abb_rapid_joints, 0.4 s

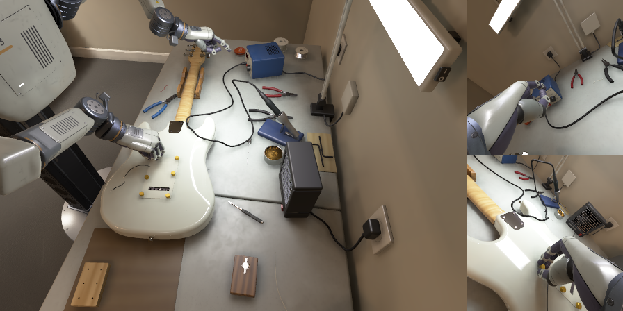R joints 96 25 -123 130 -148 63 -82, 403 -13 81, 0 0 -100, 88 47 0, 5, tips 15 36 125, 24 55 126, 6 56 126, -10 40 66, -22 39 60. L joints 44 99 -75 135 5 -63 106, 429 464 138, 32 20 -93, -79 -48 -37, 0, tips 33 -78 94, 29 -110 121, 5 -40 64, -10 -37 59, -22 -37 54. Torso joints 639. Base. Camera 791 -405 716, -19 58 -79, 95 31 0
T_ROB_R: MoveAbsJ [95.9,24.9,-122.5,130.1,-147.8,63.2,-81.5], vmax, fine, tool0;
T_ROB_R: g_MoveTo 4.5;
T_ROB_R: Set_thumb [14.6,36.0,124.7];
T_ROB_R: Set_index [24.0,55.0,126.0];
T_ROB_R: Set_middle [6.0,56.1,125.8];
T_ROB_R: Set_ring [-9.9,40.2,66.0];
T_ROB_R: Set_little [-21.7,39.2,59.7];
T_ROB_L: MoveAbsJ [43.7,98.5,-75.1,135.1,4.7,-63.4,105.7], vmax, fine, tool0;
T_ROB_L: g_MoveTo 0.0;
T_ROB_L: Set_thumb [33.0,-78.1,94.5];
T_ROB_L: Set_index [29.2,-110.4,121.0];
T_ROB_L: Set_middle [5.3,-40.4,64.0];
T_ROB_L: Set_ring [-10.0,-37.3,59.0];
T_ROB_L: Set_little [-21.9,-37.2,54.0];
Set_torso [639.4];
Set_base [0.0,0.0,0.0];

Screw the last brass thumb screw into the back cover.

T_ROB_R: MoveAbsJ [85.0,11.5,-110.3,121.6,-130.8,102.4,-43.1], vmax, fine, tool0;
T_ROB_R: g_MoveTo 0.2;
T_ROB_R: Set_thumb [16.7,49.9,120.2];
T_ROB_R: Set_index [22.6,49.6,123.5];
T_ROB_R: Set_middle [6.2,49.0,122.1];
T_ROB_R: Set_ring [-9.8,40.2,60.9];
T_ROB_R: Set_little [-20.3,39.3,55.4];
T_ROB_L: MoveAbsJ [43.7,98.5,-75.2,135.0,4.6,-63.5,105.8], vmax, fine, tool0;
T_ROB_L: Set_thumb [33.2,-78.3,94.8];
T_ROB_L: Set_index [29.1,-110.7,120.7];
T_ROB_L: Set_middle [5.3,-40.4,63.9];
T_ROB_L: Set_ring [-10.1,-37.4,58.8];
T_ROB_L: Set_little [-21.7,-37.0,54.4];
Set_base [0.0,-0.1,0.0];
